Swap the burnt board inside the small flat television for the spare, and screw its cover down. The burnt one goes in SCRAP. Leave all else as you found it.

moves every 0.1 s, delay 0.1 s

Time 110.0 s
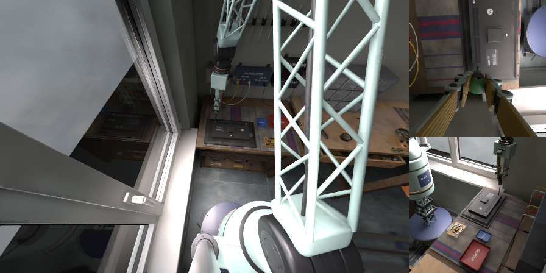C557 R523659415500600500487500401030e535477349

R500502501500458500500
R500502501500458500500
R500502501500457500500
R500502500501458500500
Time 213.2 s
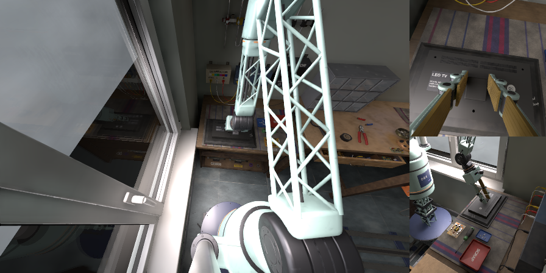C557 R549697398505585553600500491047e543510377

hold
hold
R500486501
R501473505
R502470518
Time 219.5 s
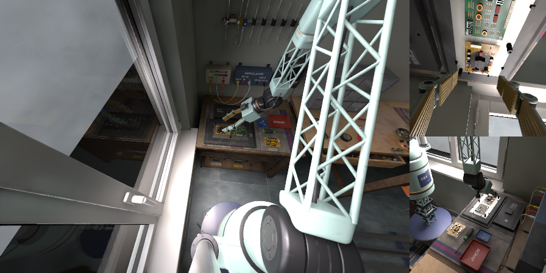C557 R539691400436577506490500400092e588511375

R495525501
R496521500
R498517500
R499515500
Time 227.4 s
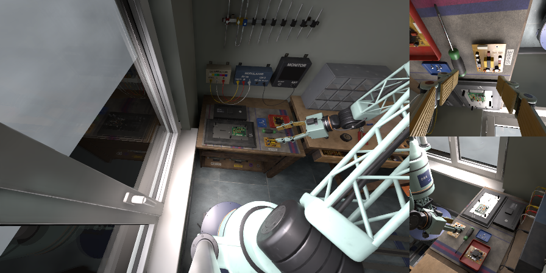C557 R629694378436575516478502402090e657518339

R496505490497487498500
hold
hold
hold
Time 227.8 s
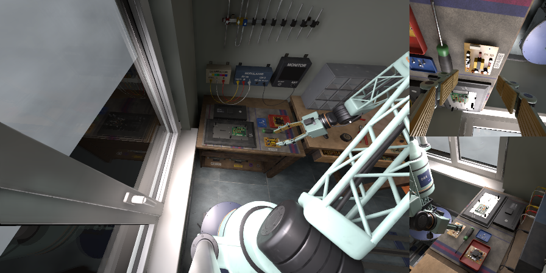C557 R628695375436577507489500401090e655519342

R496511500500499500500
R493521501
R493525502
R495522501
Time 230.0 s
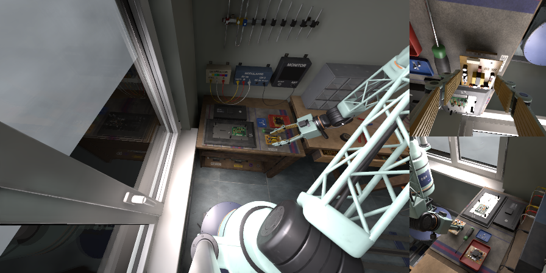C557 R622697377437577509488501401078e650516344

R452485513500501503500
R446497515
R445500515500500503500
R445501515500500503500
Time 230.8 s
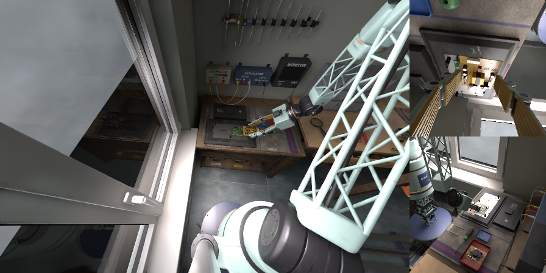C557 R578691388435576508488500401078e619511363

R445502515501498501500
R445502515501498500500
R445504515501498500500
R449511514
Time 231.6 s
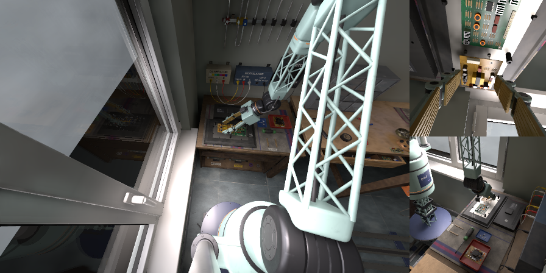C557 R538699399436577505492500400078e587518379

hold
hold
hold
R500502500
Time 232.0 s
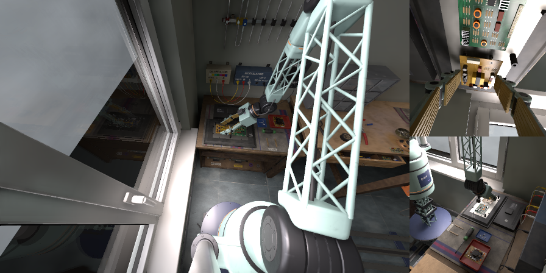C557 R537702400436576506490500400078e588520380

R500504500
R500505500
R500505500
R500504500
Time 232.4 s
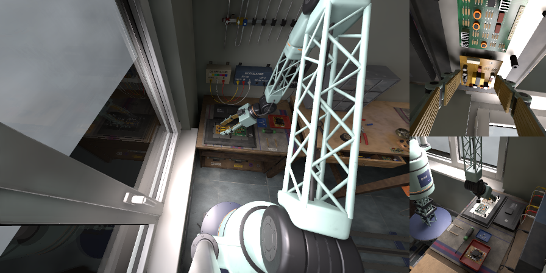C557 R537703400436576506490500400078e588522381

R500504500500500499500
hold
hold
R500501500500500500511
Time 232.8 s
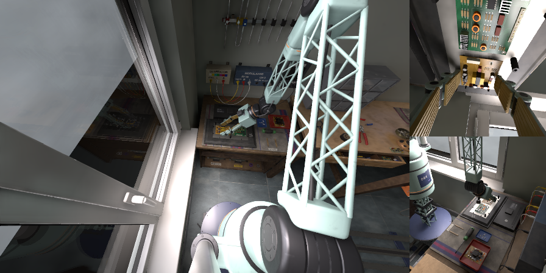C557 R537704400436577506490500400078e588522381

hold
hold
hold
hold
hold
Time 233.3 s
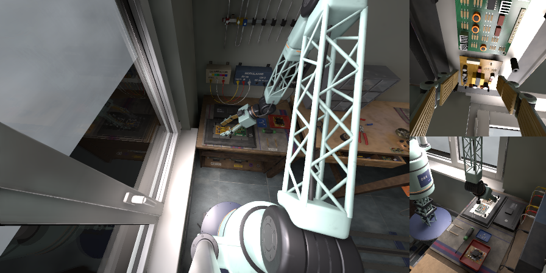C557 R537705400436577506490500400090e588523381

hold
hold
R500487500
R501474501501498499500
R503468506505490492500
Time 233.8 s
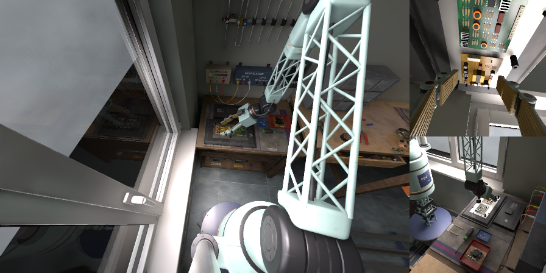C557 R537699400436577506491501400090e587517379

R504471513510481484476
R505475517512475479500
R507481521514473477500
R510489528515472476500
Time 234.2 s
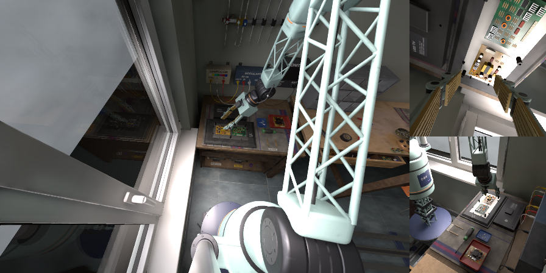C557 R539689406457590503526516405065e572499370

R510495531515472476500
R512499534516473476500
R512499535516473476500
R512498535516474477500
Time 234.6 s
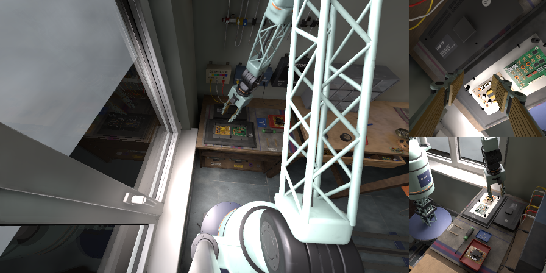C557 R545687420484598512567520429066e557494367

R511498535516476480500
R510500530515479483500
R510500527514481485500
R510503530515480485500
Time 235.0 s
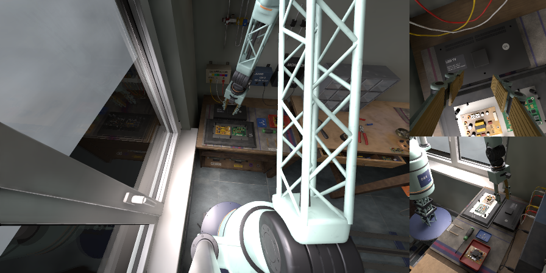C557 R549686434501595530590512458066e550495367

R511506535517477485500
R510509533516479488500
R508508526513484491500
R505505514508491495500
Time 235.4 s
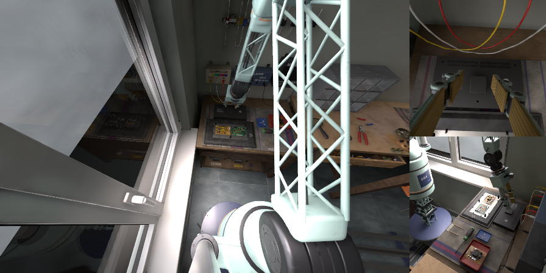C557 R553689447505587550599502488066e550502373

R501503505504496498500
R500501500
hold
hold
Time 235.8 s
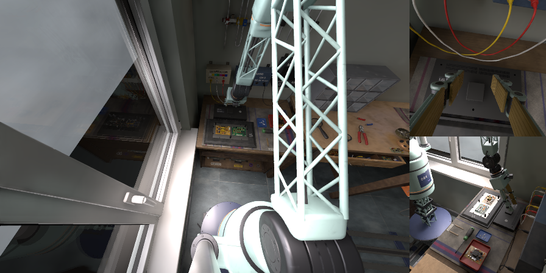C557 R554689448504585553600500491066e551503374

hold
R500510500
R500520500
R500523500
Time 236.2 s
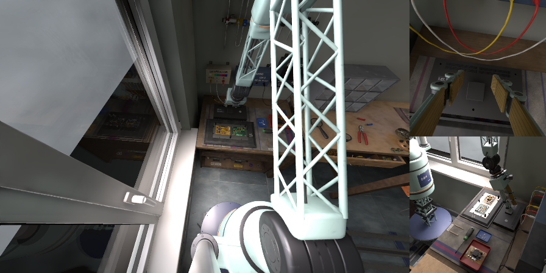C557 R554694448505585553600500491066e551507376

R500519499
R500516499
R500516500
R500509500
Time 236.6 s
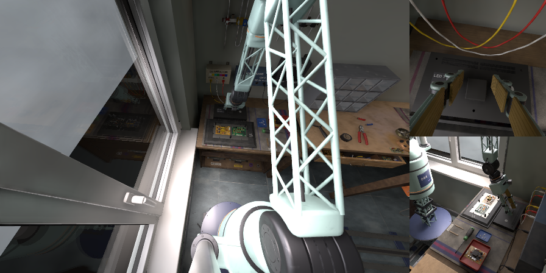C557 R554701448505585553600500491066e550514380

hold
R500499500
R500500500500500500460
R500501500500500500460
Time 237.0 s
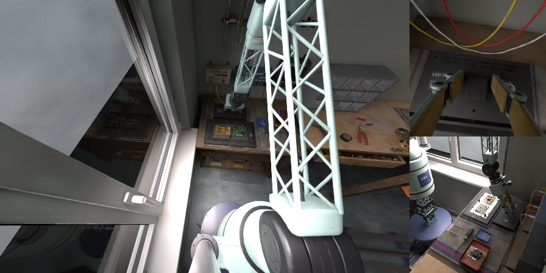C557 R554702448505585553600500491065e550514381

R500500500500500500460
R500500500500500500460
R500500500500500500490
R500499500500500500490
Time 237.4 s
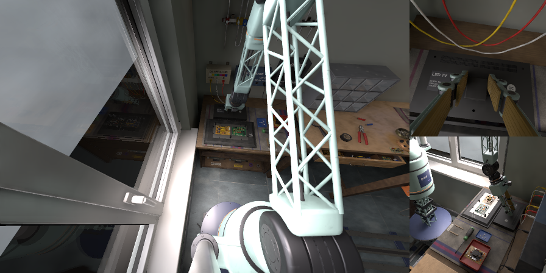C557 R554702448505585553600500491047e550514381

R500499500500500500490
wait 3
R500500500
hold
hold
R500486500
R500471499
R500460492
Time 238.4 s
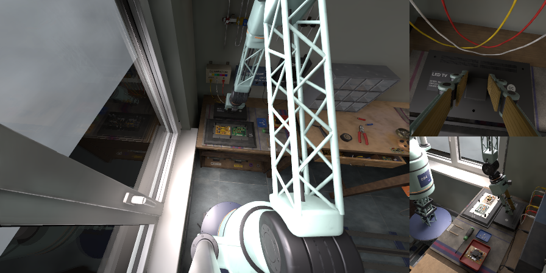C557 R554696448505585553600500491047e550509378

R499462483
R497475467
R495489451
R495499445
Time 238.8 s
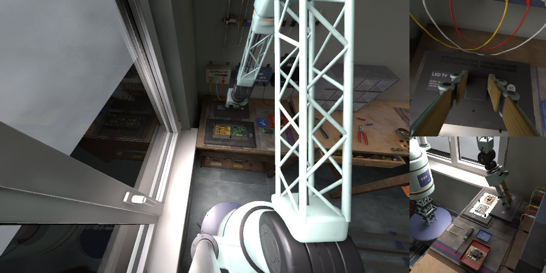C557 R552685435504584553600500491047e549497369

R495501443
R495501443
R495503444
R495509447
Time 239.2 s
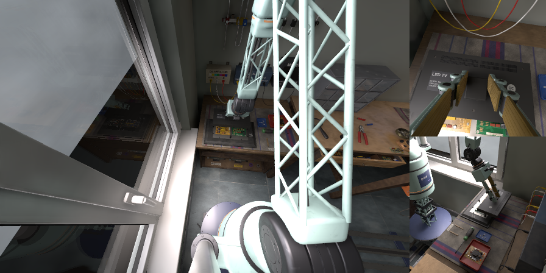C557 R550685411504584554600500491047e546496368

R496515455
R498522471
R499525487
R500517497
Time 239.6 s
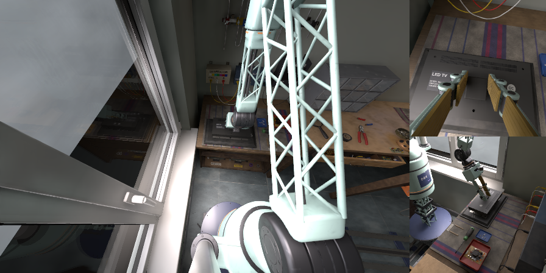C557 R549693397505584553600500491047e543506375

R500506500
R500499499
hold
hold
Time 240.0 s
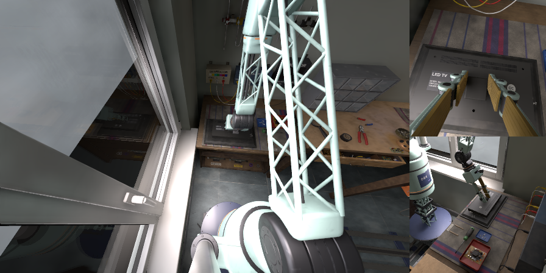C557 R549694397505585553600500491047e543507375

R500501500
R500504501
R500505500
R500504500
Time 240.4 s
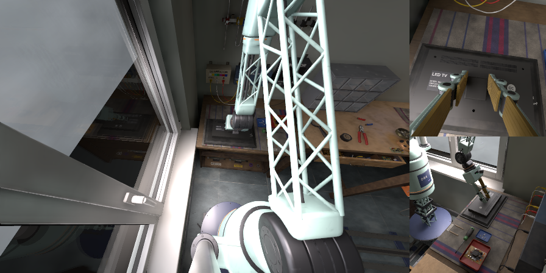C557 R549696397505585553600500491047e543508377

R500504500
R500504500
hold
R500501500
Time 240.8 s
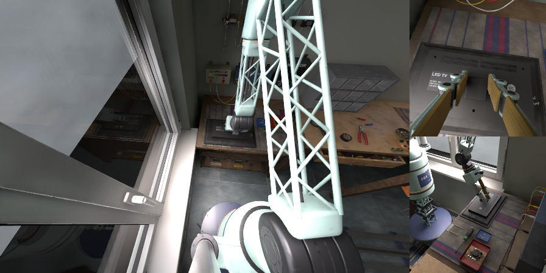C557 R549697397505585553600500491047e543510377

hold
hold
R500500500
hold
hold
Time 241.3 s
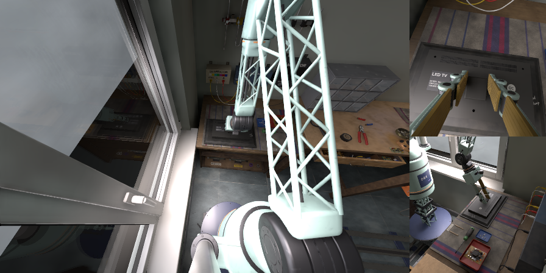C557 R549697397505585553600500491047e543510378

hold
R500500500500500500519
hold
hold
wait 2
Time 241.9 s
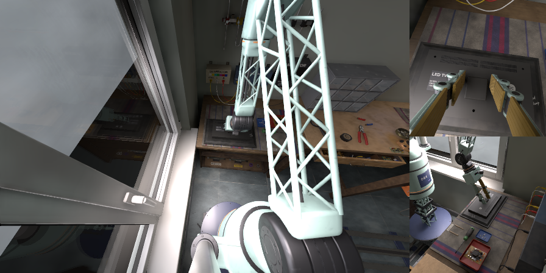C557 R549697397505585553600500491066e543510378

hold
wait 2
R504490502500503501500
R510481504499507503500
R524480509496516508500
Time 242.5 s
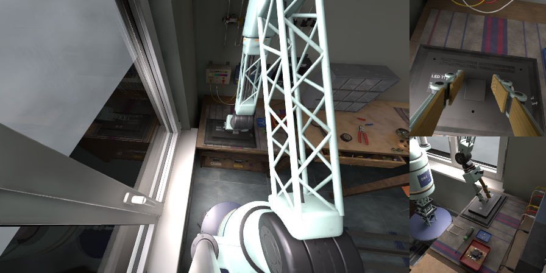C557 R551693398506585552599502486066e545505375

R538487515494524512460
R546494518493528514460
R547498518493529514460
R547501520493529513500
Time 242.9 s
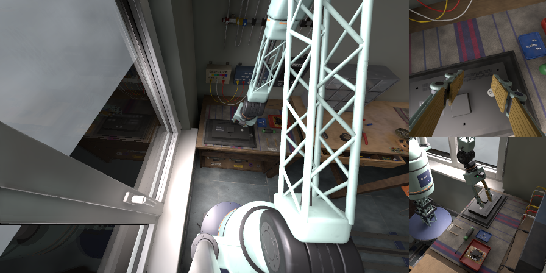C557 R569690405507591542584517449056e563495367

R548502519493529512460
R548501519493529510473
R547501518493529509500
R542502517493527508500
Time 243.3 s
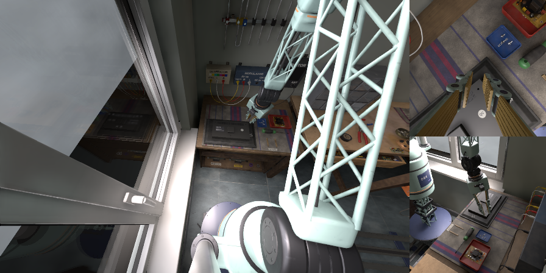C557 R589690414506596528551521417015e579494365

R539503516494524507500
R534506514495521506500
R531511511494520505500
R529522510492521504500
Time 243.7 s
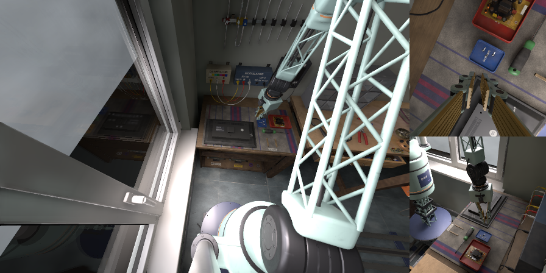C557 R604693420503599516519515403015e590499366

R527530509489523504500
R518530506490519503500
R508523503493513502500
R502513501497506500500
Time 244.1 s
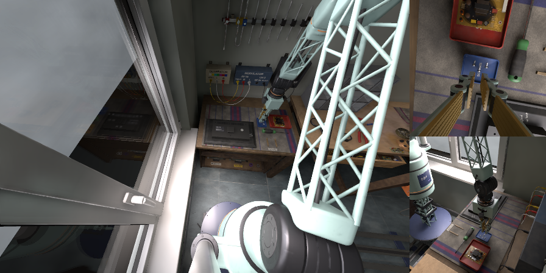C557 R612704423499600500491500400015e597513374

hold
R500499499501500499500
hold
hold
